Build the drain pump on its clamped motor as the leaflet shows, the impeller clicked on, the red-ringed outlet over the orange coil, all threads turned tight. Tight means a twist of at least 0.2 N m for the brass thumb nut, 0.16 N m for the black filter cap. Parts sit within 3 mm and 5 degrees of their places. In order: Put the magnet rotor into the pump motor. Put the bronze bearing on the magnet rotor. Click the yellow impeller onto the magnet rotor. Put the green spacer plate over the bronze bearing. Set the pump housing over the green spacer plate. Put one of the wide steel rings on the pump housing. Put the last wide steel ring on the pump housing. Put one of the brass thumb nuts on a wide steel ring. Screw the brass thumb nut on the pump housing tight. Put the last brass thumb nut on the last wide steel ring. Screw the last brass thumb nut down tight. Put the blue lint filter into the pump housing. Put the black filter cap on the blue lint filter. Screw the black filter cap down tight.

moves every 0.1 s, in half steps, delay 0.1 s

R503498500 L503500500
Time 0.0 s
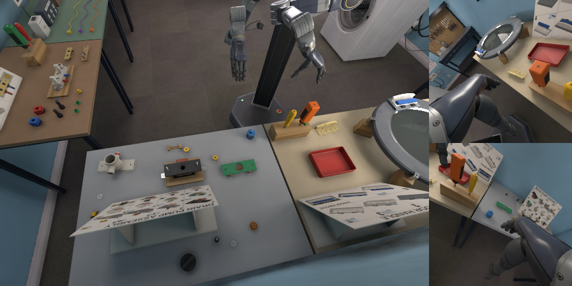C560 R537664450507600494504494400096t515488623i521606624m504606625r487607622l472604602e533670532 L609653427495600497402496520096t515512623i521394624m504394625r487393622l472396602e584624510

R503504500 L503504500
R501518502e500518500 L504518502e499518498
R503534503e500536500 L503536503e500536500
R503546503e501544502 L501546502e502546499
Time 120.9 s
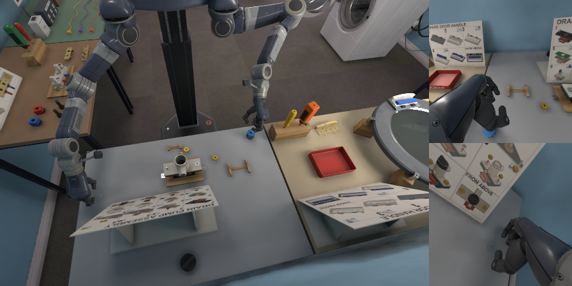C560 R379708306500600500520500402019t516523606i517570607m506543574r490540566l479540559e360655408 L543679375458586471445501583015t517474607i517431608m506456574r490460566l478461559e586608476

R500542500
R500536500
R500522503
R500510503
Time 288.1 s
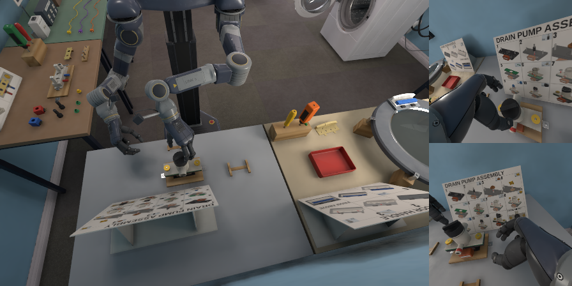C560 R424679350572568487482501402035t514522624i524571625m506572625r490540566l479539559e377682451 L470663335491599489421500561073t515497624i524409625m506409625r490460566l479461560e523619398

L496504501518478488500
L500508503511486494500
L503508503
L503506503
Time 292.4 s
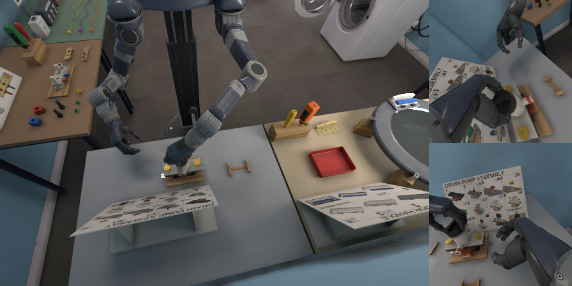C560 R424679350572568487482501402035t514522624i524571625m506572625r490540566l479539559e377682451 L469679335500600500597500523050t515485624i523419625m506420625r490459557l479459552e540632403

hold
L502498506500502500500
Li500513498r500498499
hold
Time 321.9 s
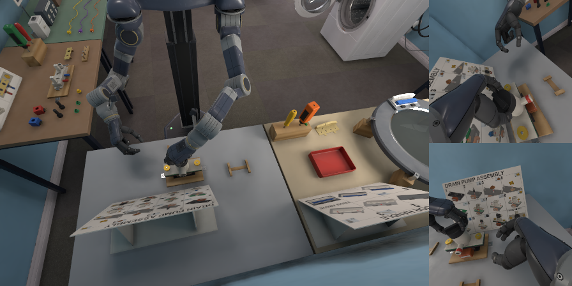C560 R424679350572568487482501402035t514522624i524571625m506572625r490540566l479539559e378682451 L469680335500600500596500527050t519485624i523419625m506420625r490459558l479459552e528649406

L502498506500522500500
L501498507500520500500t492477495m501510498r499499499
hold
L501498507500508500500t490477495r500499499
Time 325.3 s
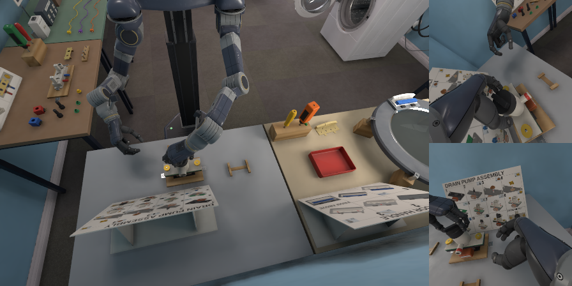C560 R424679350572568487482501402035t514522624i524571625m506572625r490540566l479539559e378682451 L469679335500600500599500512068t516495625i523412626m506412625r490460566l478461560e525644404

L501466504
L504460505501496502500
L509458508504490502500
L516464510510480502500
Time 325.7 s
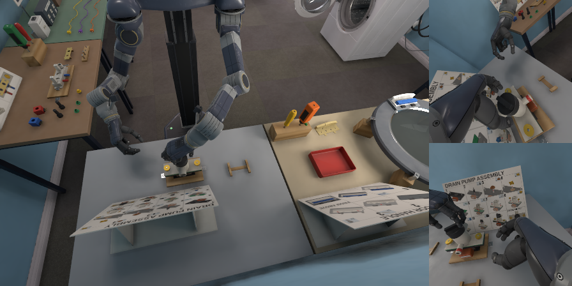C560 R424679350572568487482501402035t514522624i524571625m506572625r490540566l479539559e378682451 L470672336499600501599500515068t516495625i523412626m506412625r490460566l478461560e526642403

L524476514514466504500
L532488518517456505500
L536496520518452506500
L538498521519450511500t499500500
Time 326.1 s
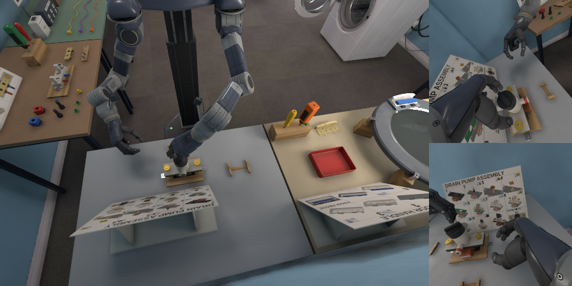C560 R424679350572568487482501402035t514522624i524571625m506572625r490540566l479539559e378682451 L475668339495599510592500540068t516495625i523412626m506412625r490460566l478461560e531646405

L538498521518448513500
L540498521516448513500e539540536
L539500523514448514500
L540500524515448516500
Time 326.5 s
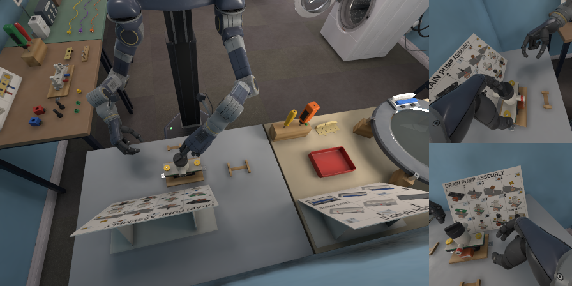C560 R424679350572568487482501402035t514522624i524571625m506572625r490540566l479539559e378682451 L484668344478596518566501575069t515495624i523412626m506412625r490460566l478461560e541657415

L540500524514448517500
L538500526511448520500
L538500526508448519500
L538502526506450521500
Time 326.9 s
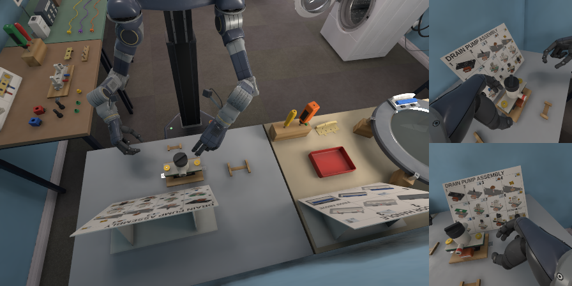C560 R424679350572568487482501402035t514522624i524571625m506572625r490540566l479539559e378682451 L490668348460590514535501594069t515495624i523412626m506412625r490460566l478461560e544666423

L537504527505450522500
L537504527502448522500
L537506527501448520500
L535508528498448520500
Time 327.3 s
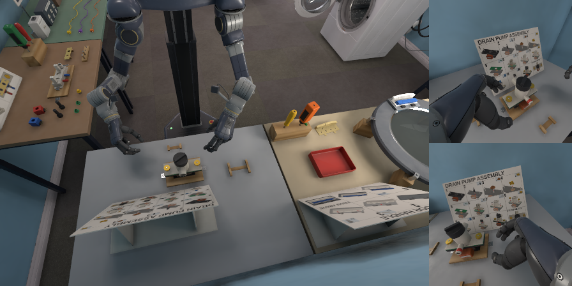C560 R424679350572568487482501402035t514522624i524571625m506572625r490540566l479539559e378682451 L499669353442581494491501600069t515495624i523412626m506412625r490460566l478461560e541680440

L535510528495448519500
L533510528495452519500
L528508526495458517500
L523508520494466512500
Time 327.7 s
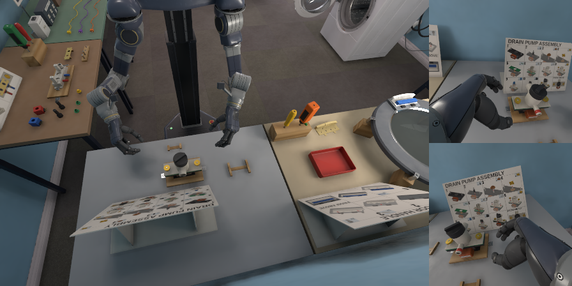C560 R424679350572568487482501402035t514522624i524571625m506572625r490540566l479539559e378682451 L506671358438572468456501590068t515495625i523412626m506412625r490460566l478461560e533688456

L516506513495476507500
L509502508498486504500
L504500505
hold
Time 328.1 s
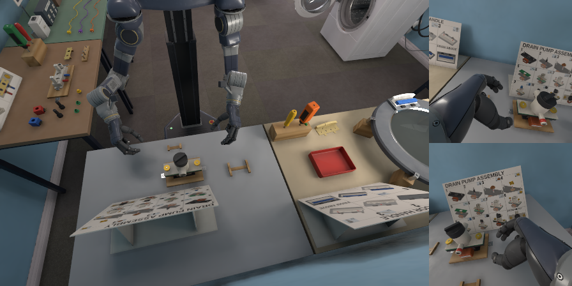C560 R424679350572568487482501402035t514522624i524571625m506572625r490540566l479539559e378682451 L508671359440569459445501584068t515495625i523412626m506412625r490460566l478461560e529690461

hold
hold
hold
hold
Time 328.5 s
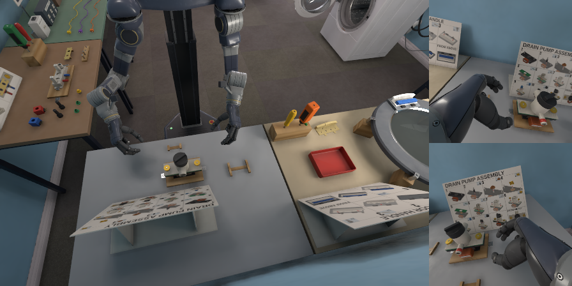C560 R424679350572568487482501402035t514522624i524571625m506572625r490540566l479539559e378682451 L508671359440569460445501584068t515495625i523412626m506412625r490460566l478461560e529690461

hold
hold
hold
hold
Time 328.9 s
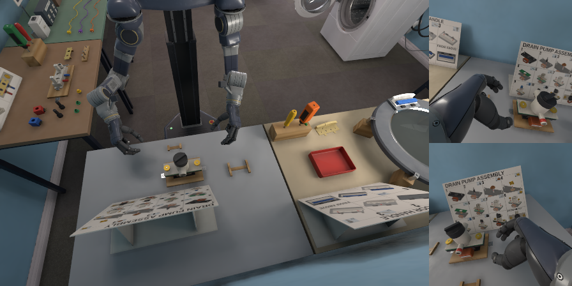C560 R424679350572568487482501402035t514522624i524571625m506572625r490540566l479539559e378682451 L508671359440569460445501584068t515495624i523412626m506412625r490460566l478461560e529690461

done
